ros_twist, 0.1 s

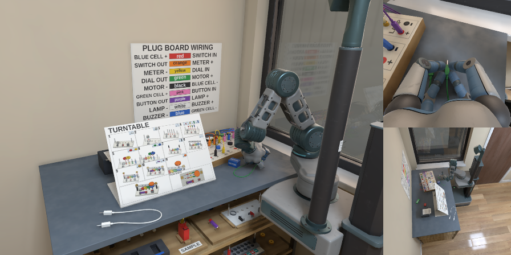R 401 -49 26, 27 -71 -66, -83 18 -53, 16, tips 0 -18 157, 18 0 157, 0 17 157, -18 0 157. Base. Camera -468 866 610, 81 -49 -33, -51 -86 2

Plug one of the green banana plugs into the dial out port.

twist: {linear: {x: 0.007, y: -0.007, z: 0.129}, angular: {x: 0.00, y: 0.00, z: 0.00}}
gripper: {position: 0.001}
thumb: {thumb_x: 0.000, thumb_y: 0.000, thumb_z: 0.000}
index: {index_x: 0.000, index_y: 0.000, index_z: 0.000}
middle: {middle_x: 0.000, middle_y: 0.000, middle_z: 0.000}
ring: {ring_x: 0.000, ring_y: 0.000, ring_z: 0.000}
cmd_vel: {linear: {x: 0.000, y: 0.000}, angular: {z: 0.00}}
